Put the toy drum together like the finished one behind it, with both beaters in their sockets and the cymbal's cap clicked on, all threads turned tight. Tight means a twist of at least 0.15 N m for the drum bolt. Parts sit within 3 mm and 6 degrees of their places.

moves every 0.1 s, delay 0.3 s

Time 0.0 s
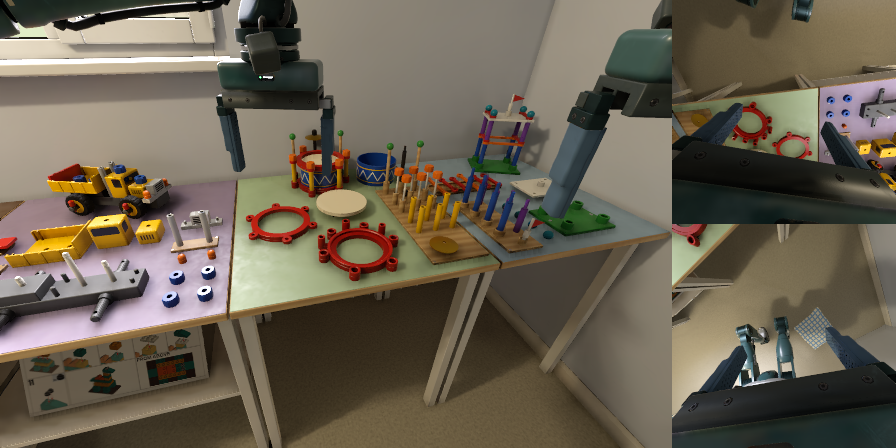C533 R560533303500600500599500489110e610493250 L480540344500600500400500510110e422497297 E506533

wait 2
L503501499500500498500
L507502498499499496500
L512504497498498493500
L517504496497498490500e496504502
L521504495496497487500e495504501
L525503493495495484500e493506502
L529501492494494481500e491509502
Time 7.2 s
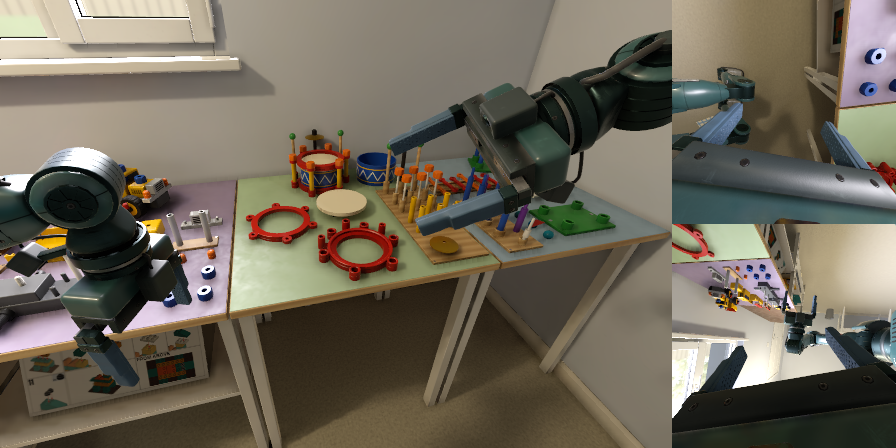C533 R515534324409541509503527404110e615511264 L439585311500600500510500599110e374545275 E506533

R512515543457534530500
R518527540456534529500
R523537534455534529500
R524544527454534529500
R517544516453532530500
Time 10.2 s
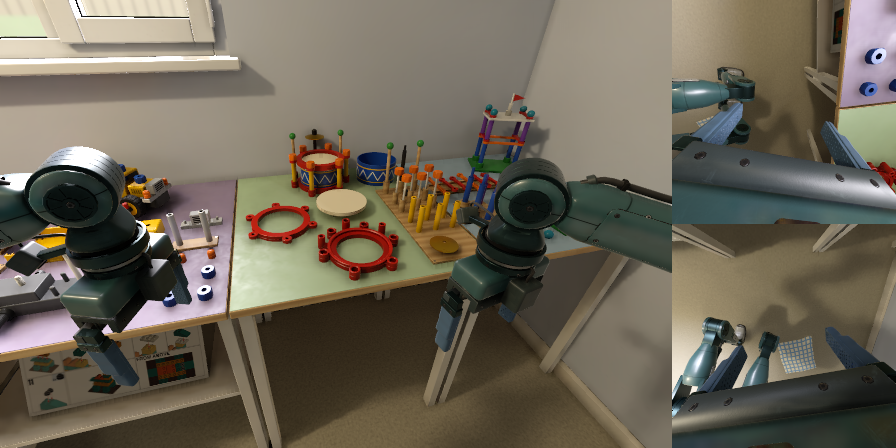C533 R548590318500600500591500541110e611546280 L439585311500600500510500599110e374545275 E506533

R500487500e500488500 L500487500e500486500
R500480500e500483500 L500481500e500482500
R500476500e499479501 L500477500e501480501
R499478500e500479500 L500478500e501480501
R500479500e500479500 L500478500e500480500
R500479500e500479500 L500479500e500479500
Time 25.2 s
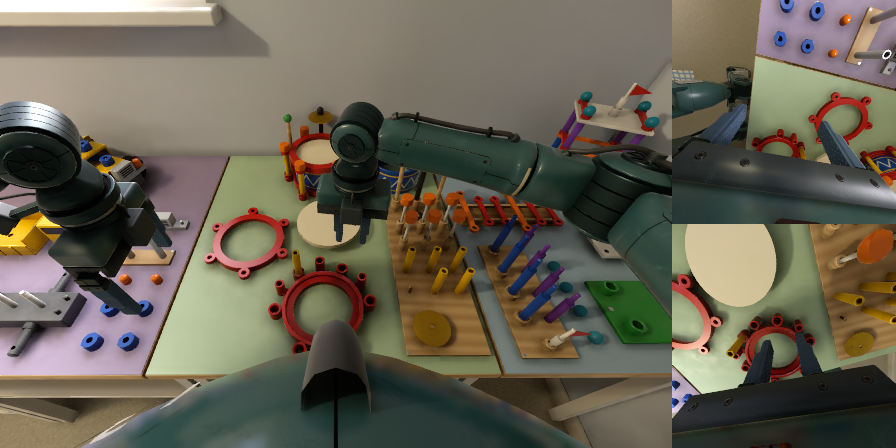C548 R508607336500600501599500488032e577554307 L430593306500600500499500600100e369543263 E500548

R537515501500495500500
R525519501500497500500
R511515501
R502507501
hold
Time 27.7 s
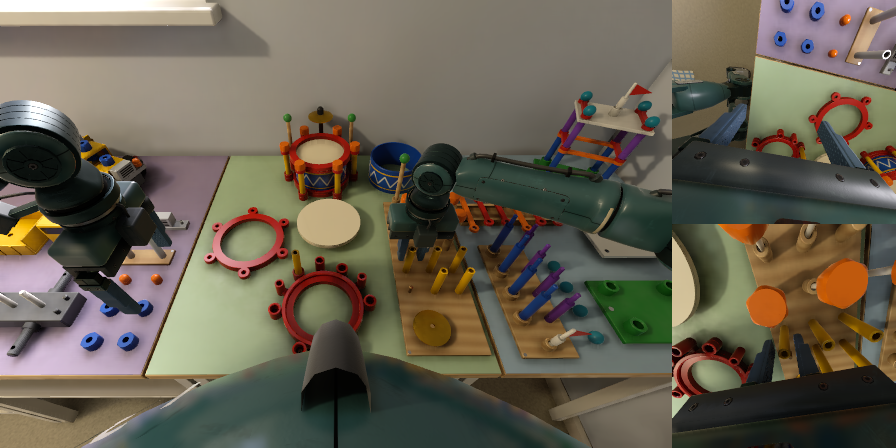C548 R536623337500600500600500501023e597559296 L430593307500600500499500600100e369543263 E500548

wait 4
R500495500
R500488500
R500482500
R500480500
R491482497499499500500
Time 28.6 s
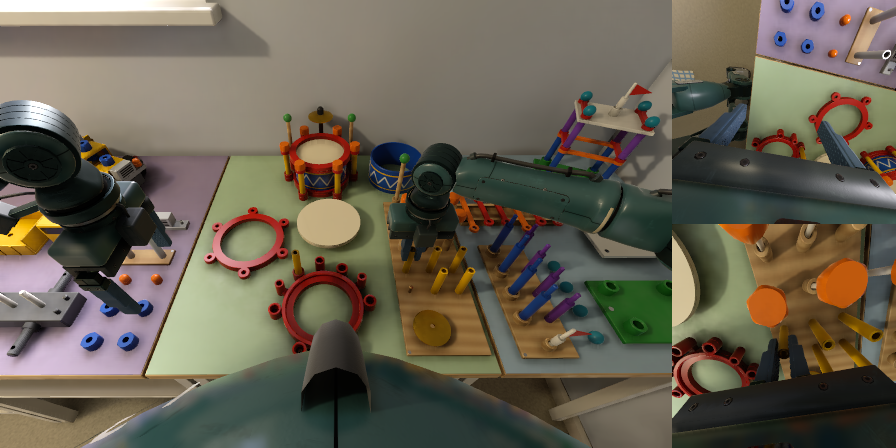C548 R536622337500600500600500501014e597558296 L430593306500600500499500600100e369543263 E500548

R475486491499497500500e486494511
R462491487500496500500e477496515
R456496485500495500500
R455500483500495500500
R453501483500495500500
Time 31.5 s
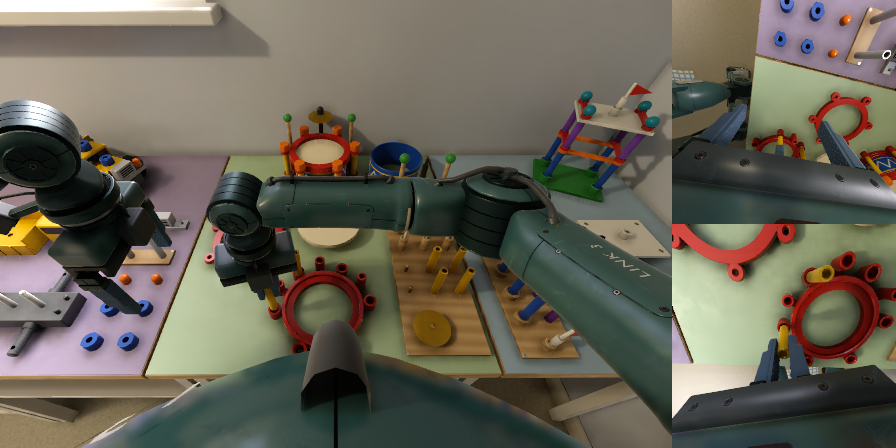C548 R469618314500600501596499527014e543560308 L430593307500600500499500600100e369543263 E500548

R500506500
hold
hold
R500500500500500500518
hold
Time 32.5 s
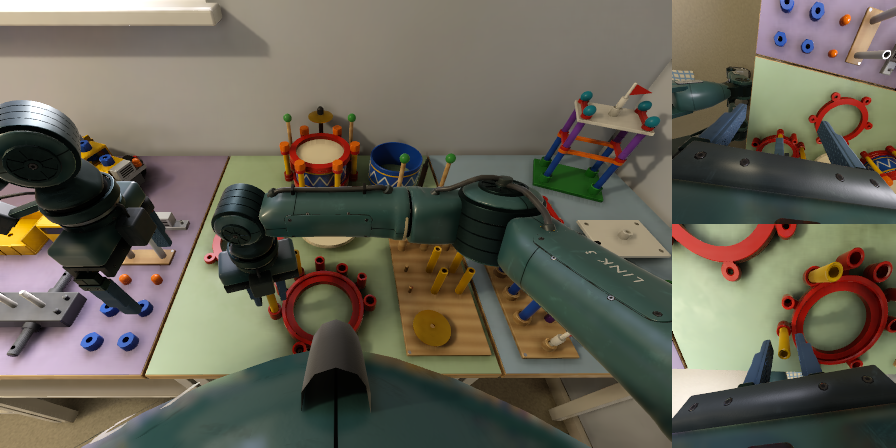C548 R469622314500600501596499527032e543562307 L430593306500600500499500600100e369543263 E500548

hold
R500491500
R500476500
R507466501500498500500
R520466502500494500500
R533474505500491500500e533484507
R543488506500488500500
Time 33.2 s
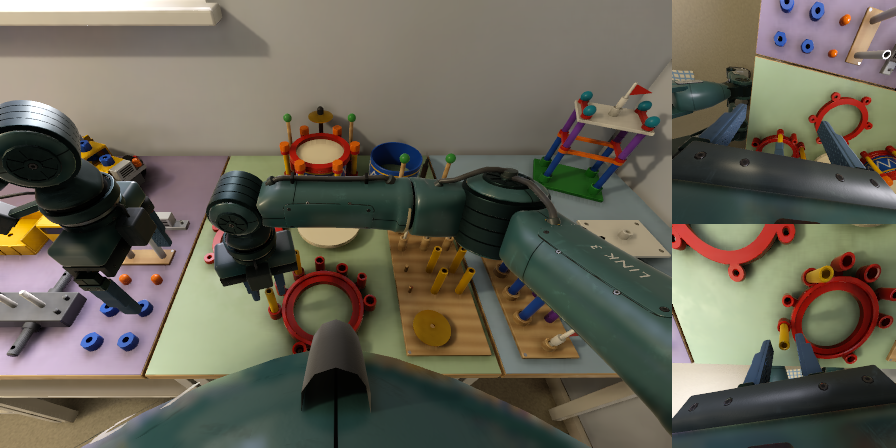C548 R470615314500600501596499527032e543560308 L430593307500600500499500600100e369543263 E500548

R549498507500486500500
R551500507499485499500
R550500507499485499500
R549500507500486500500
R550501507500486500500
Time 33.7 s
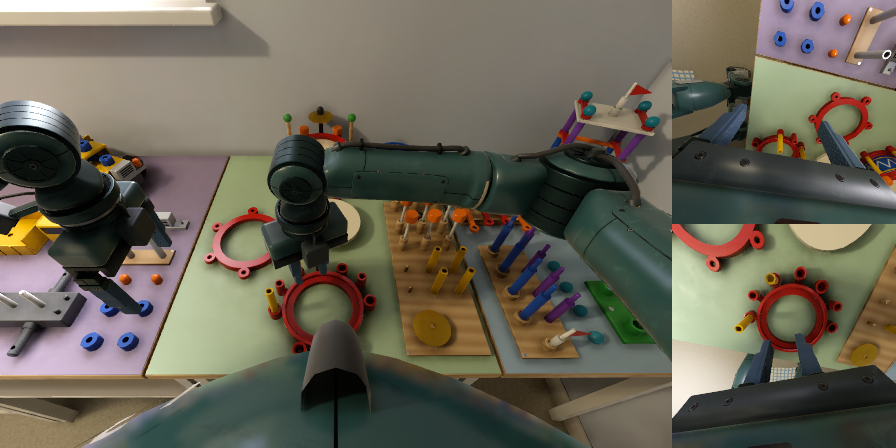C548 R491607317500600501589500546032e562554310 L430593307500600500499500600100e369543263 E500548

R550501507499486499500e544492484
R551500508499486499500e544490481
R550500508500486500500
R551500507500485500500
R551500507500485499500
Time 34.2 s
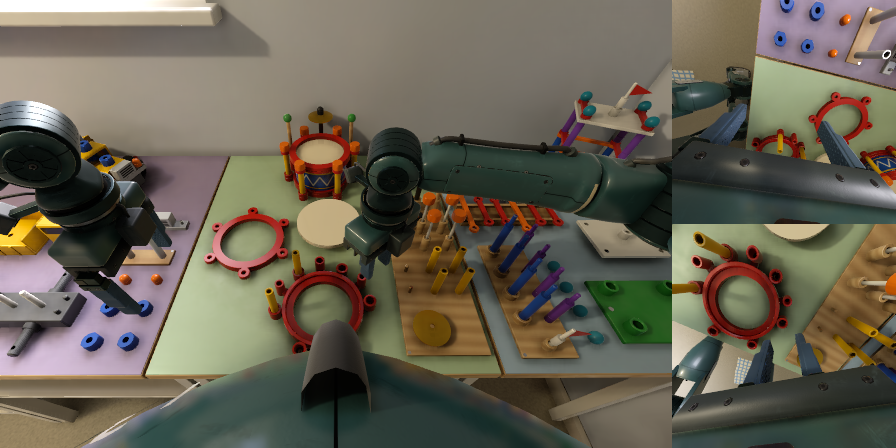C548 R518607321500600500573500568032e588552304 L430593307500600500499500600100e369543263 E500548

R545506506500487499500
R536516505500489500500
R525519504500493500500
R511514502
R502507501
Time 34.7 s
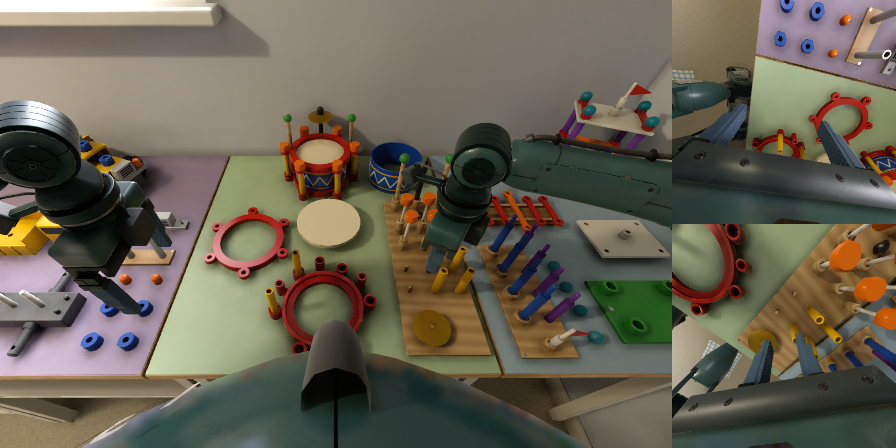C548 R544608324500600500553500585032e608549290 L430593307500600500499500600100e369543263 E500548

hold
R500500500
hold
hold
hold
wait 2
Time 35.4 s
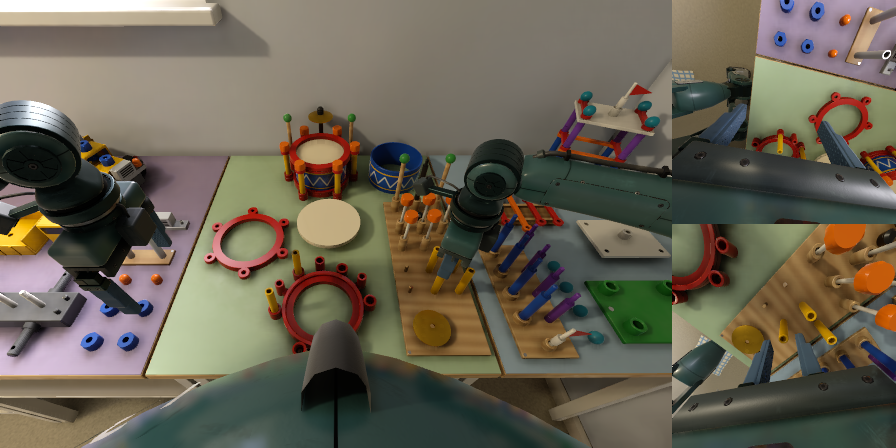C548 R548613325500600500549500587032e612551286 L430593307500600500499500600100e369543263 E500548

R499510500
R499520499500500499500
R500523499
R500519500e498504501
R500512500
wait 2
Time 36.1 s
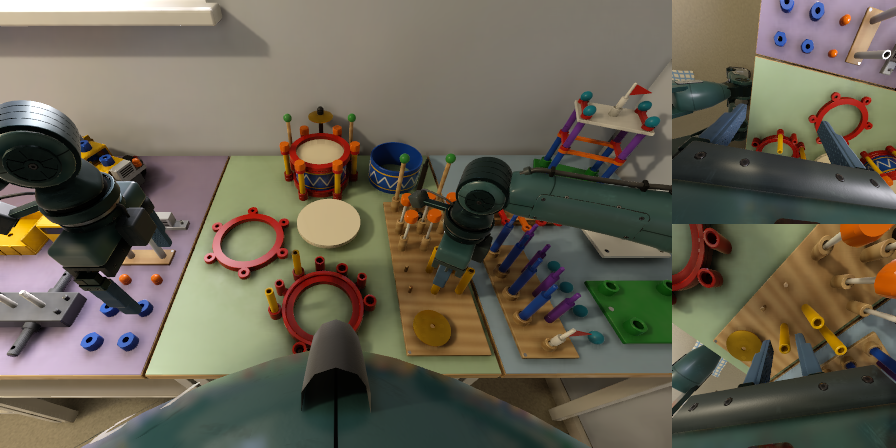C548 R548621325501600500549499587032e611554287 L430593306500600500499500600100e369543263 E500548

hold
R500500500500500500476
hold
hold
hold
hold
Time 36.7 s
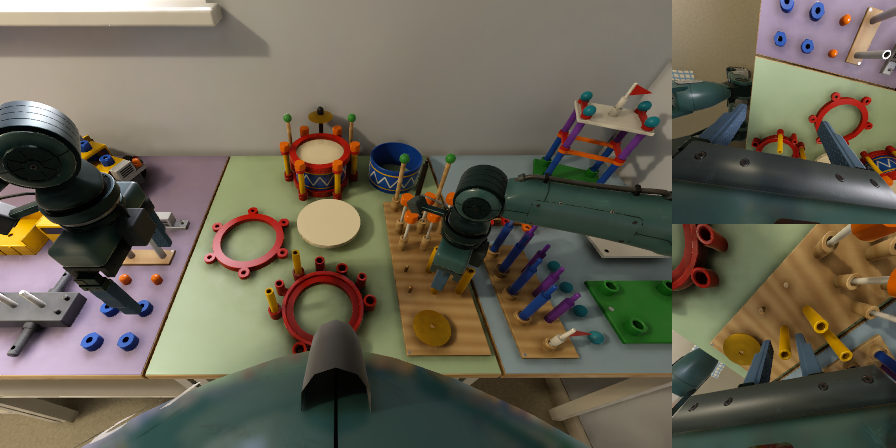C548 R548623325501600500549499587029e610554287 L430593307500600500499500600100e369543263 E500548

hold
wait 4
R500495500
R500487500
R500482500
R501480500
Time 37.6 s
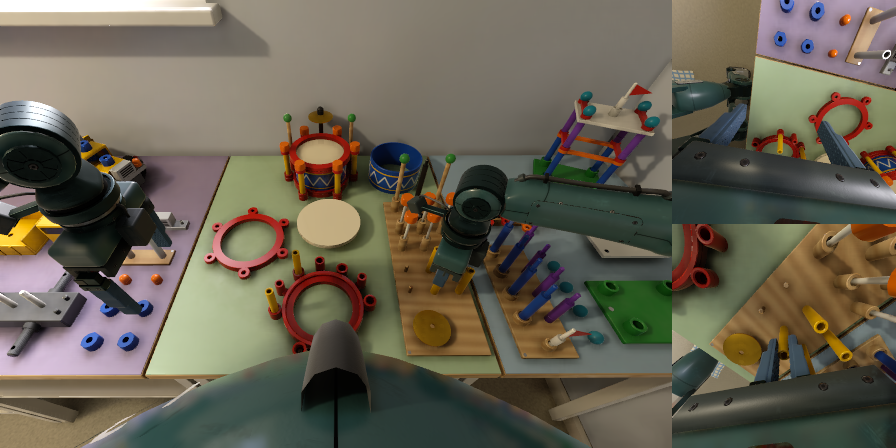C548 R548623325501600500549499587014e610554287 L430593306500600500499500600100e369543263 E500548

R490483495
R471488487
R456494481
R451498478
R448501476e466507525
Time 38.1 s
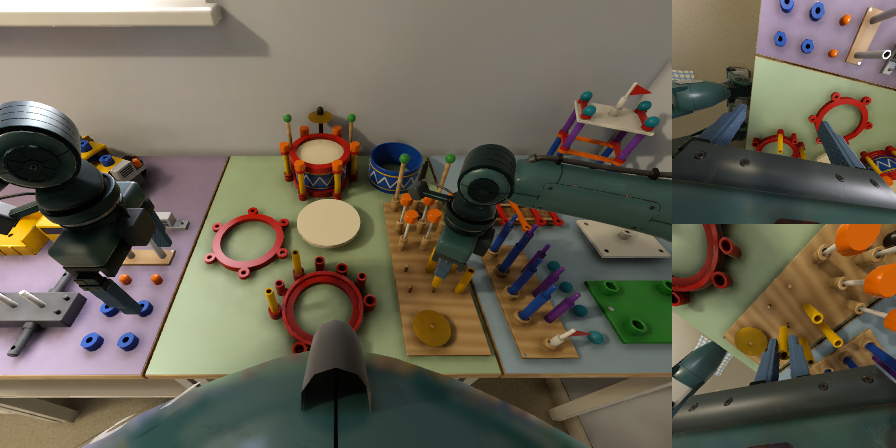C548 R545614323501600500549499587014e611551287 L430593307500600500499500600100e369543263 E500548

R449502477
R449502477
R449502477
R449502477
R448502476
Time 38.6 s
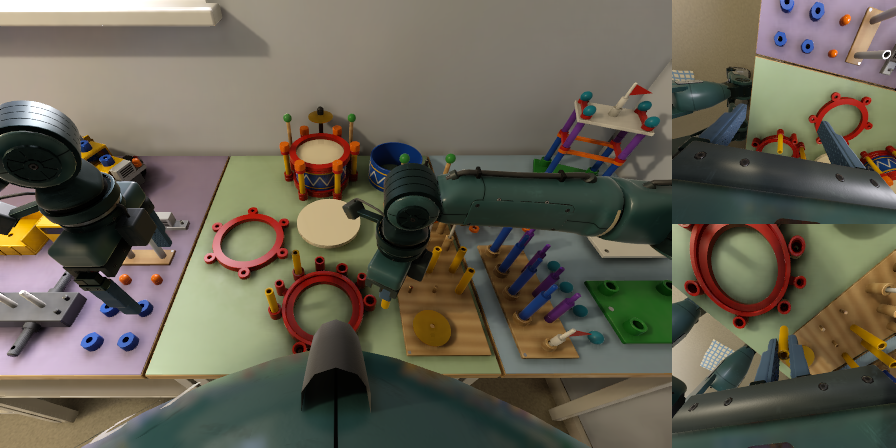C548 R518613311501600500549499587014e594555300 L430593306500600500499500600100e369543263 E500548

R449503477
R450503477e448506506
R461504482500500501500e460504502
R482505491
R496505498
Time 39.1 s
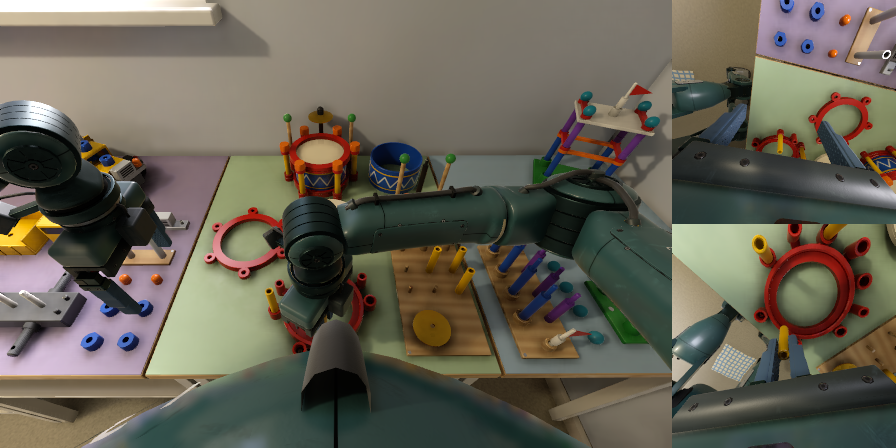C548 R490615299501600500549499587014e566561308 L430593307500600500499500600100e369543263 E500548

R500503501
hold
hold
hold
hold
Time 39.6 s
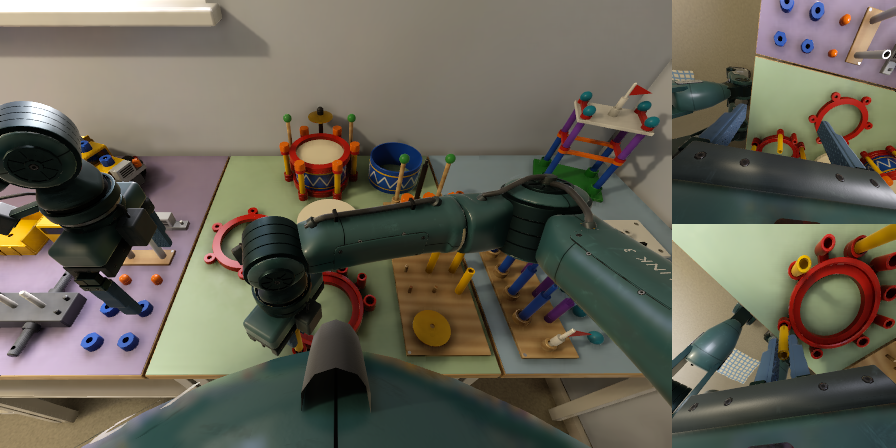C548 R483617295500600500549499587014e556562308 L430593307500600500499500600100e369543263 E500548

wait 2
R500502500
R500505500
R500507500
R500508500
R500510500
R500510500
R500506500
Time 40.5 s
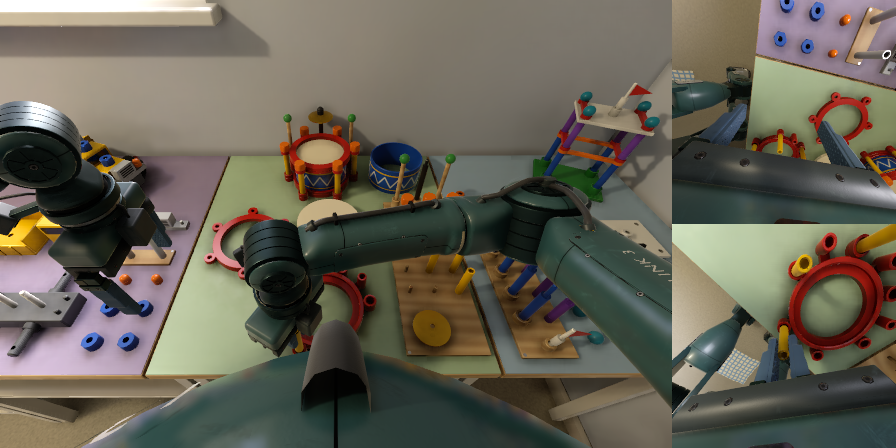C548 R483619295500600500549499587014e556563308 L430593306500600500499500600100e369543263 E500548

hold
hold
R500500500500500500518
hold
hold
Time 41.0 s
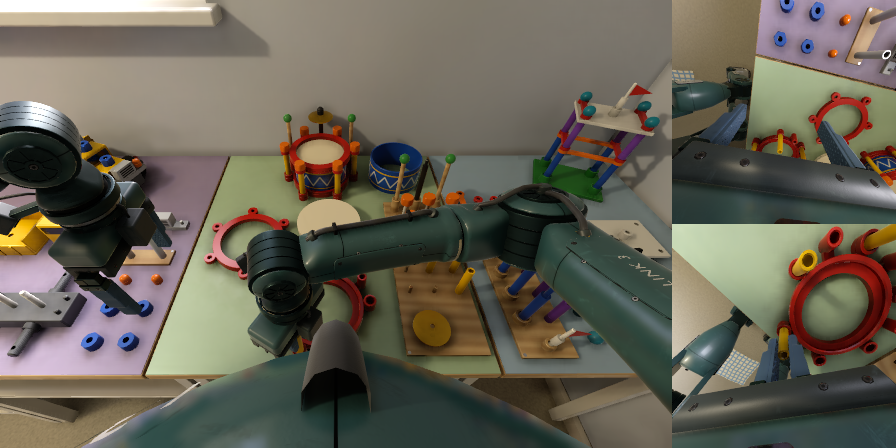C548 R483622295500600500549499587014e556565307 L430593307500600500499500600100e369543263 E500548

hold
hold
hold
R500497500
R500484500
R502469501
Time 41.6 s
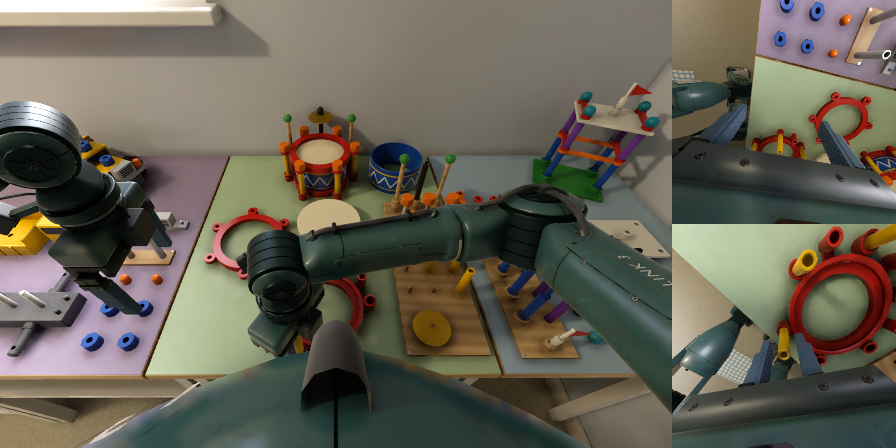C548 R483622295500600500549499587032e556565307 L430593307500600500499500600100e369543263 E500548

R511464507500502500500
R521468514500505500500
R532482520500507500500
R539494525500509499500
R542500527499510500500
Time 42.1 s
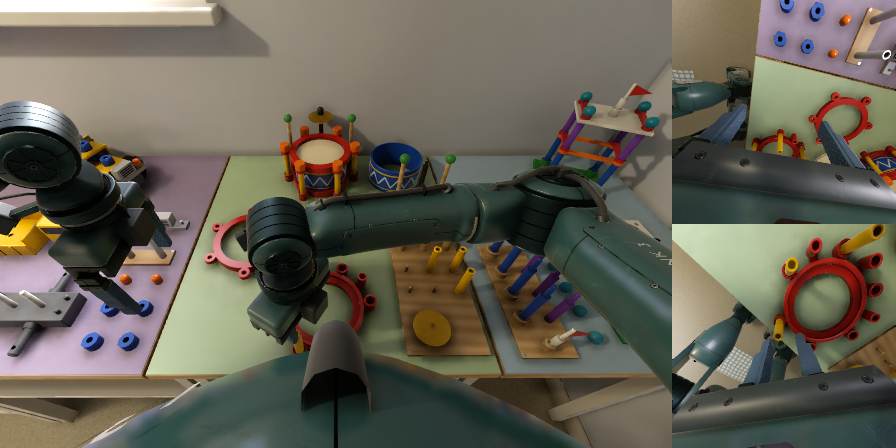C548 R486610297500600501551499586032e558560309 L430593307500600500499500600100e369543263 E500548

R542501527499510500500
R542500527500509500500e539491489
R542500527501509499500
R542500527500509499500
R541500527500510500500
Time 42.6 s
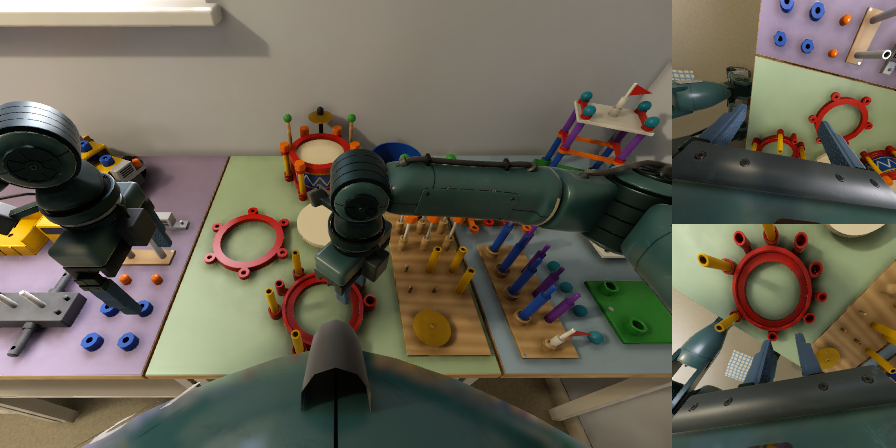C548 R507607311500600500565500576032e579557306 L430593306500600500499500600100e369543263 E500548

R541500527500510500500
R542500526500509500500
R542500527501509500500
R541502526501509499500
R535511522500508499500
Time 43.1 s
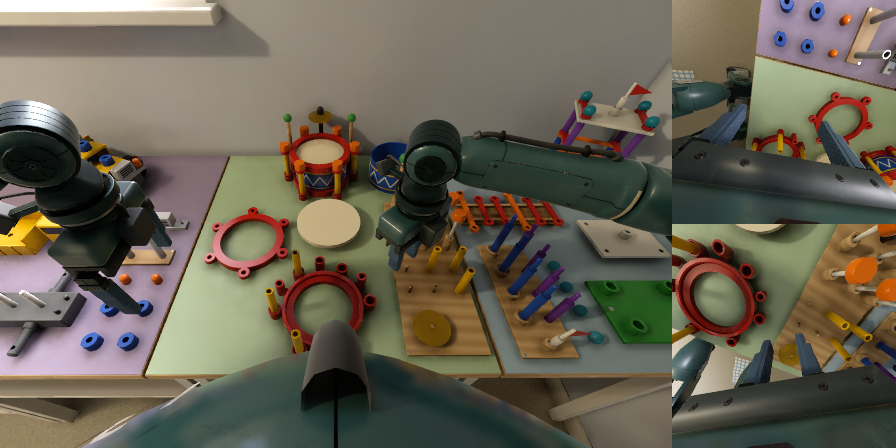C548 R530607325500600500578500563032e597553298 L430593307500600500499500600100e369543263 E500548

R526519517500507500500
R514517510
R505510503
hold
hold
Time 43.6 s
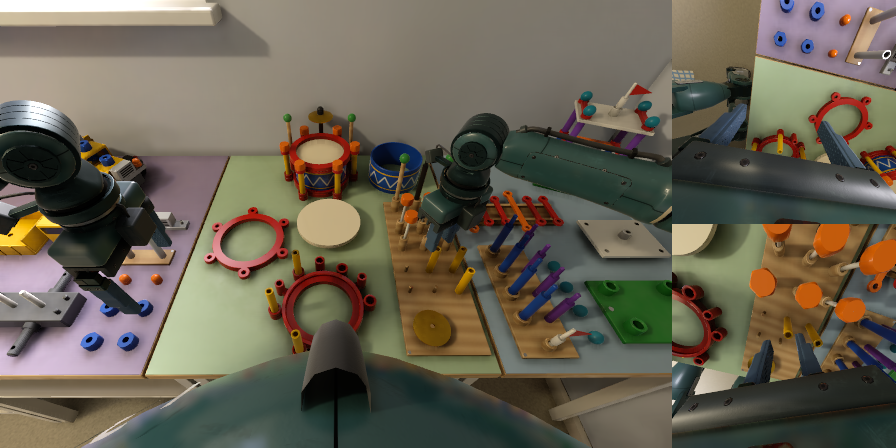C548 R548612337501600500586500551032e606553291 L430593306500600500499500600100e369543263 E500548

hold
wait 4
R500510501
R500520501500501500500
R500524500e497505501
R500520500e498504500
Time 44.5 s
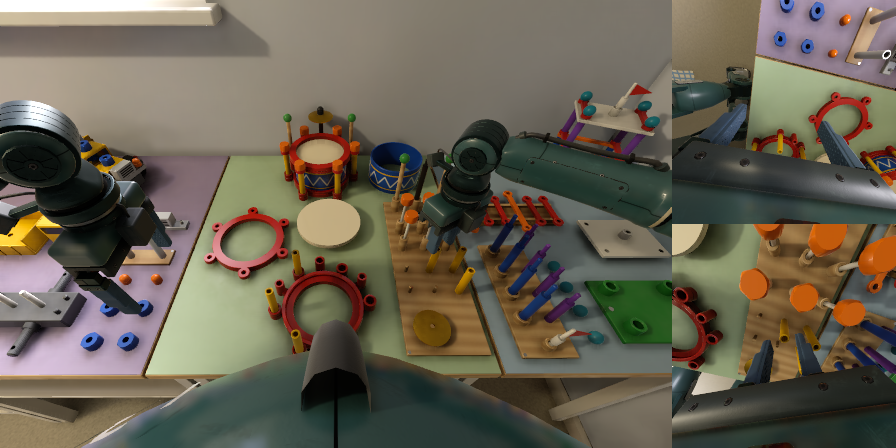C548 R548613337501600500586499551032e606554291 L430593307500600500499500600100e369543263 E500548

R501511500
R500504500
hold
hold
R500500500500500500476
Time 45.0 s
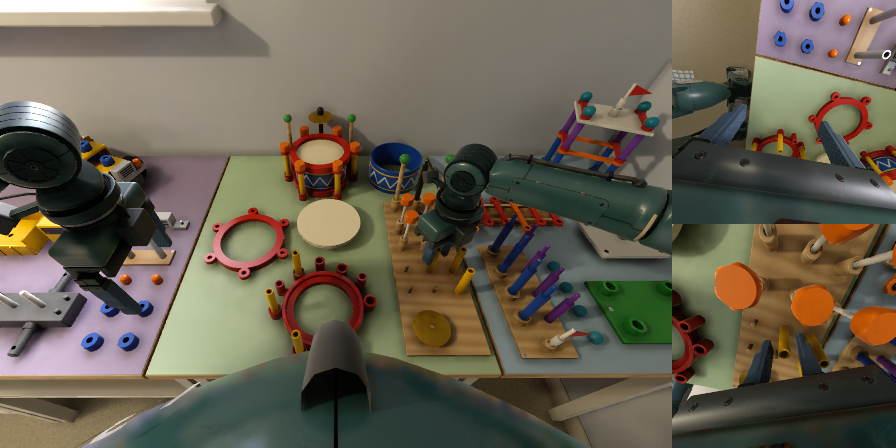C548 R548623337501600500586499550032e605557291 L430593307500600500499500600100e369543263 E500548

hold
hold
hold
hold
hold
hold
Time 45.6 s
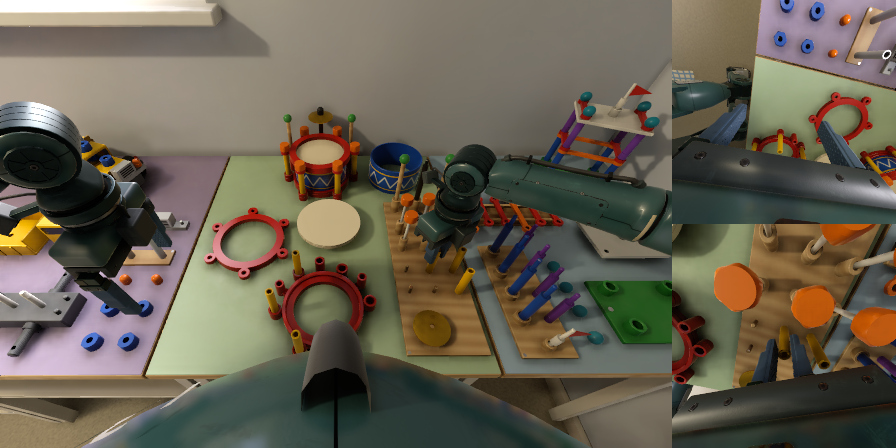C548 R548623338501600500586499550014e605557291 L430593306500600500499500600100e369543263 E500548

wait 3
R500498500
R500491500
R500484500
R500481500
R497482500
R480485500
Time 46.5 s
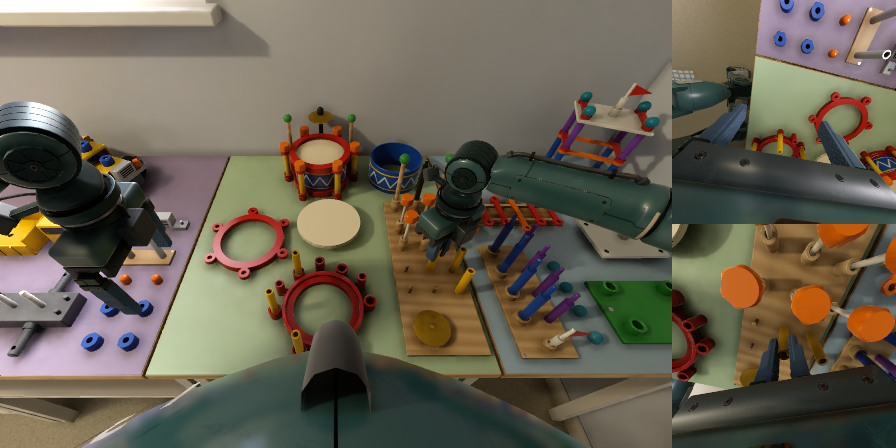C548 R548621337501600500586499550014e605557291 L430593306500600500499500600100e369543263 E500548

R460491499
R448497499
R446501500
R445503499e459503522
R445503499
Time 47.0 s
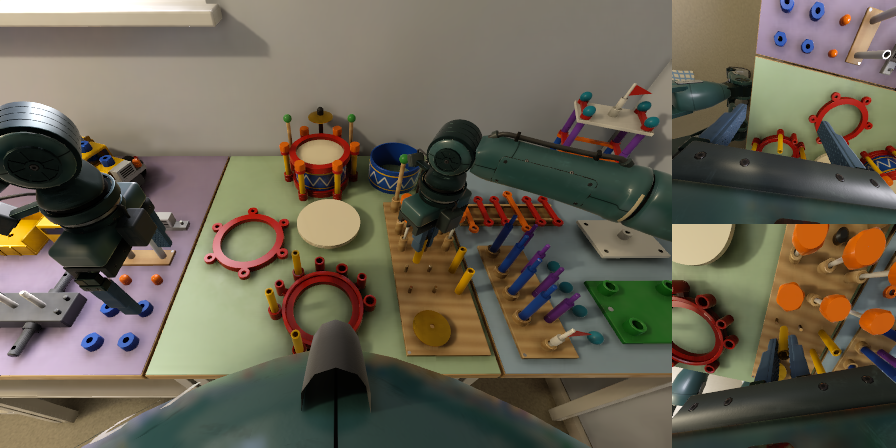C548 R537613337501600500586499550014e601555295 L430593306500600500499500600100e369543263 E500548

R445503500
R449505499
R469506499
R489506500
hold
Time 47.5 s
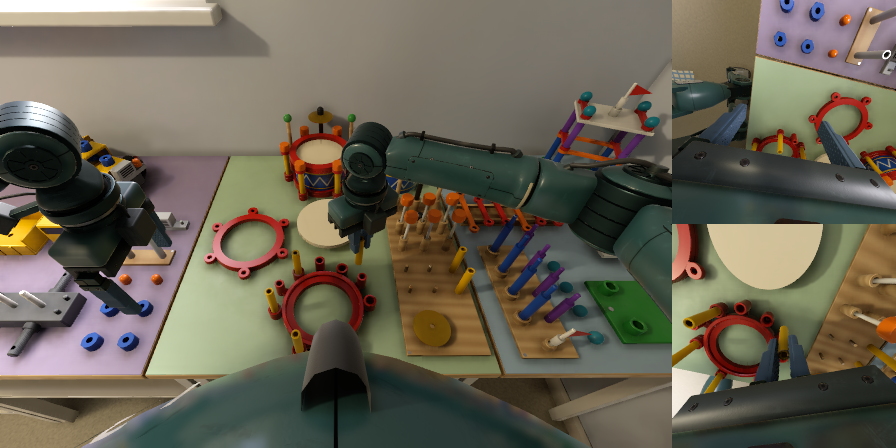C548 R507615337501600500586499550014e577557306 L430593306500600500499500600100e369543263 E500548

R501501500
R500500500
hold
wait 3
R500503500
R499506500
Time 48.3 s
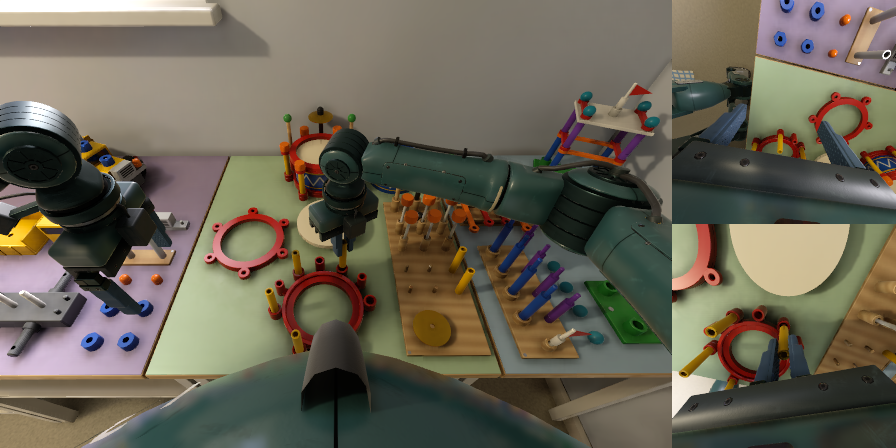C548 R502617337501600500586499550014e570559308 L430593307500600500499500600100e369543263 E500548

R499508500
R500508500
R500509500
R500509500
R500506500
hold
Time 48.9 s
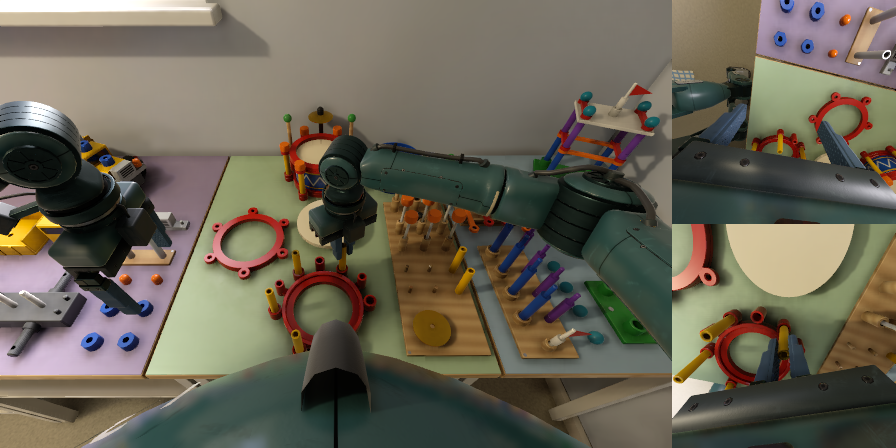C548 R502620337501600500586499550014e570561307 L430593307500600500499500600100e369543263 E500548

hold
R500500500500500500518
hold
hold
hold
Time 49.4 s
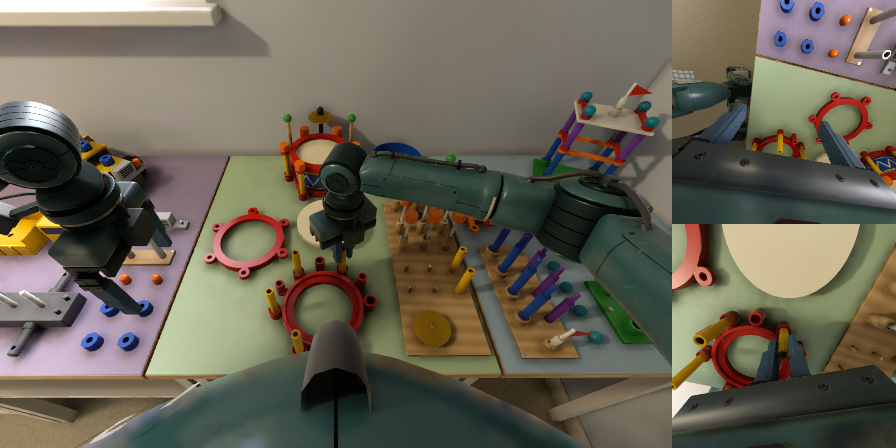C548 R502622337501600500586499550014e569562307 L430593307500600500499500600100e369543263 E500548

hold
hold
R500498500
R500484500
R502470500500499500500
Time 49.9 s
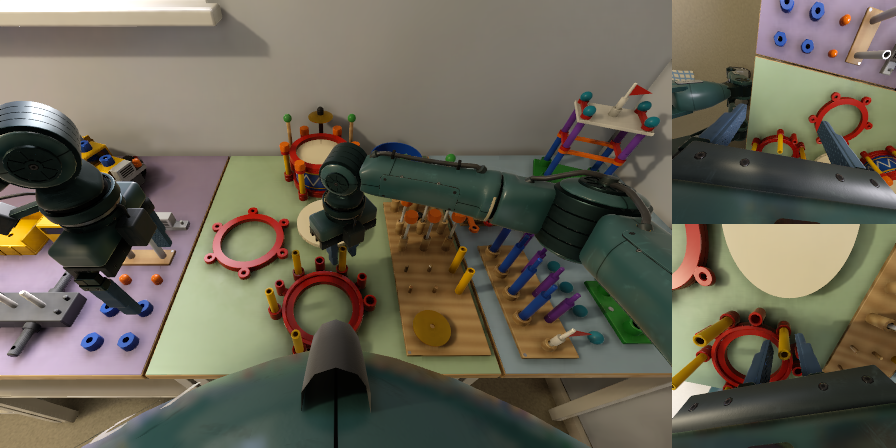C548 R502622337501600500586499550032e570562307 L430593307500600500499500600100e369543263 E500548

R515469497500496500500e518482501
R530477494500492500500
R541488492500490500500
R547496491499488500500
R549500490499488500500
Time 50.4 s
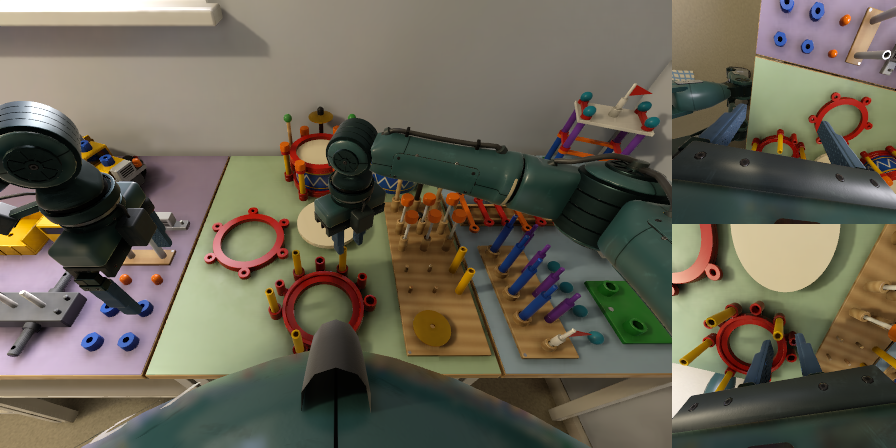C548 R506611336501600501584499554032e573557308 L431593307500600500499500600100e369543263 E500548

R549500490500488500500
R549500490500487499500
R549501490499487499500
R550501490499488500500e537489471
R548501490500488500500
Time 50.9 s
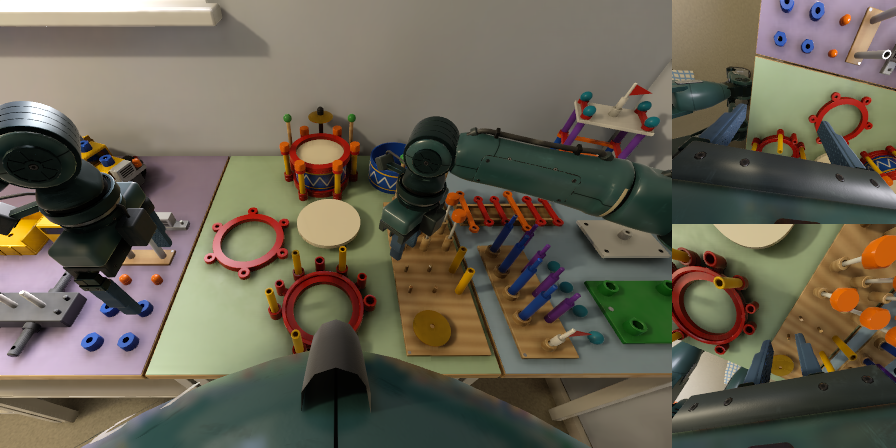C548 R531609331500600501570499571032e596554299 L430593307500600500499500600100e369543263 E500548

R545505491500489499500
R538510492500490499500
R523510495500494500500
R508508499
hold
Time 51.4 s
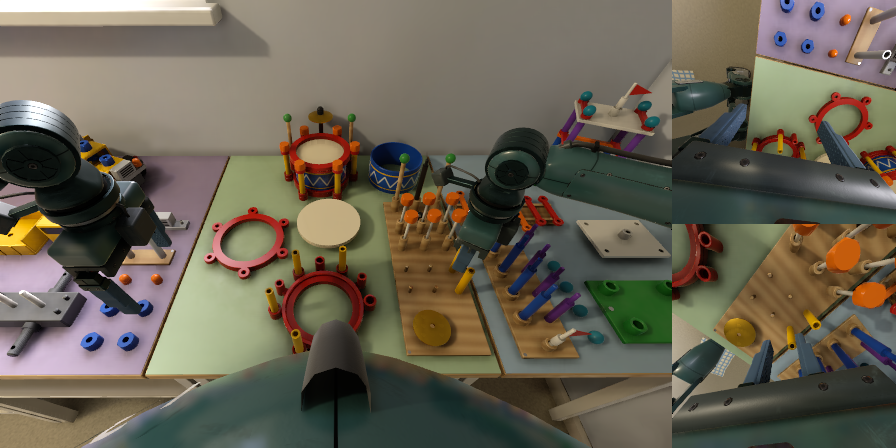C548 R557611326501600500553499585032e615550283 L430593307500600500499500600100e369543263 E500548

hold
hold
hold
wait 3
R500510499
R500520499
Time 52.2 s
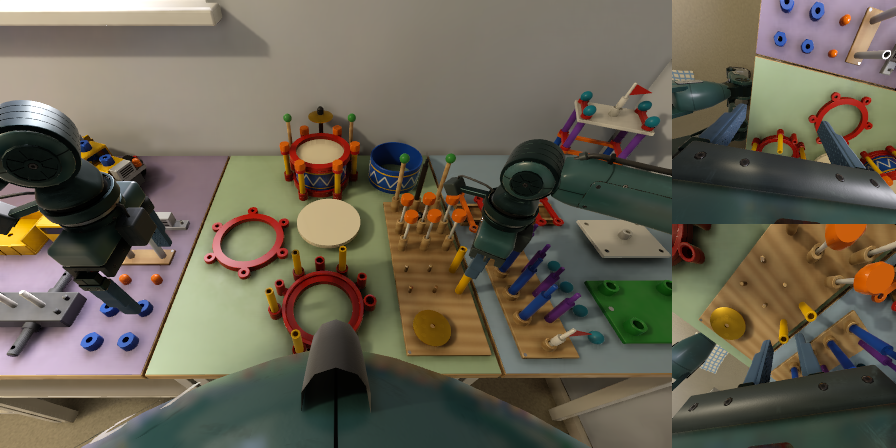C548 R561613325501600500550499587032e618550278 L430593307500600500499500600100e369543263 E500548

R500523499
R500519500
R500512500
hold
hold
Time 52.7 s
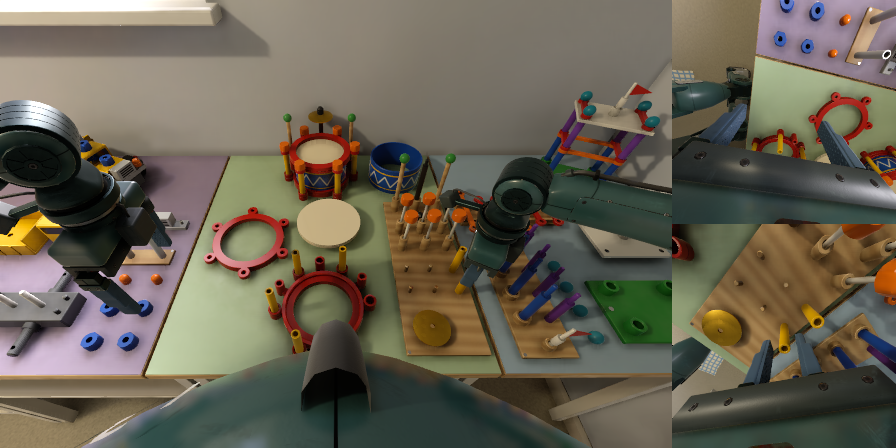C548 R561621325501600500550500587032e618553278 L430593306500600500499500600100e369543263 E500548

hold
R501499500500500500476
hold
R500500500
hold
hold
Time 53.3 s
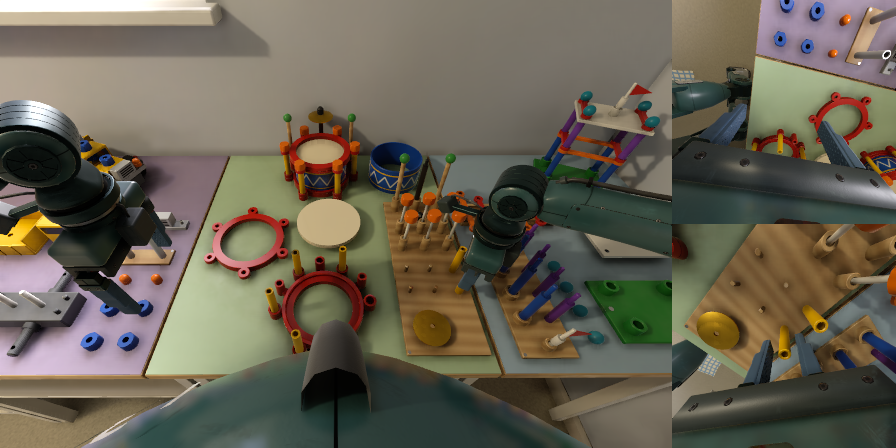C548 R561623325501600500550499587029e617554278 L430593307500600500499500600100e369543263 E500548

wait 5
R500496500
R500488500
R500481500
R500480500
R491483496500496500500
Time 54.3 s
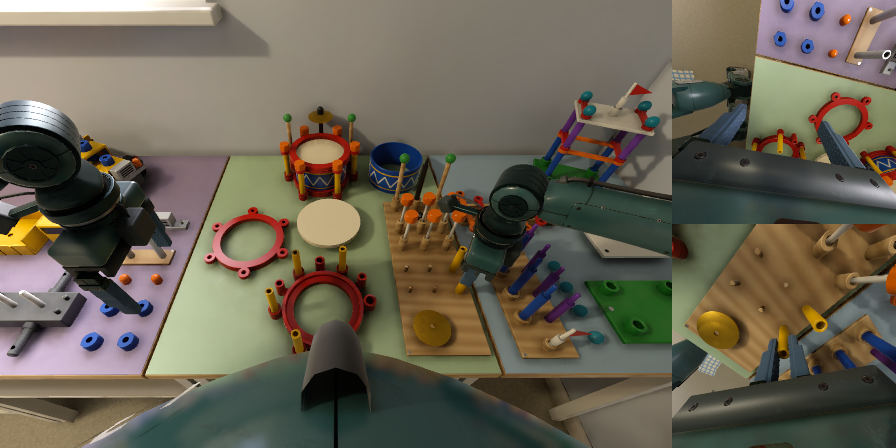C548 R561622325501600500549499587014e617554278 L430593306500600500499500600100e369543263 E500548

R475488488499490500500
R463494482499485500500
R458498480500483500500e483504520
R458501479500483500500e480504522
R457502478500482500500e476506523
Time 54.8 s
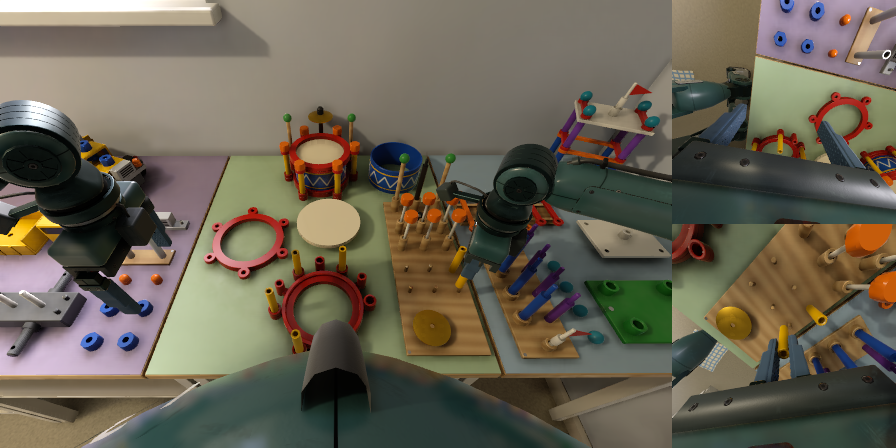C548 R556613322501600500543500590014e617551280 L430593307500600500499500600100e369543263 E500548

R457503478500482500500e473508523
R457502478500482500500e470509523
R457502478499482501500e467507523
R457502479499483501500e463507522
R457502479500483500500
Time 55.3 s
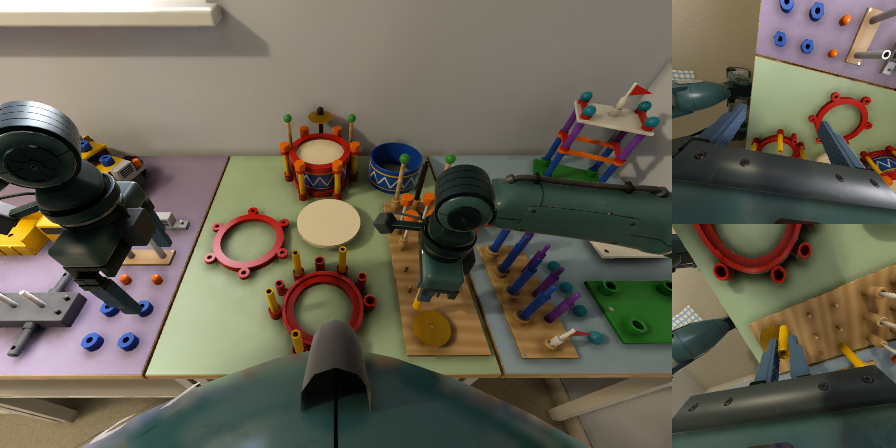C548 R531614310501600500509499600014e601556295 L430593307500600500499500600100e369543263 E500548

R458503479500483500500
R467505484500486501500
R484506492
R496505498
R500502500500500500500
